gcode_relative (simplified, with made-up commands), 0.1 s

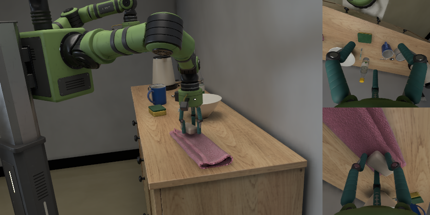R 296 -428 842, 0 0 -100, -78 63 0, 49. L 487 -8 1090, 0 0 -100, 0 100 0, 102. Camera -516 -938 1197, 76 60 -27, 60 -80 -8

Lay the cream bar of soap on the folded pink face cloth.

T1 G91 G1 X0.7 Y-0.4 Z-1.5 A0.0 B0.0 C0.0 S42.0
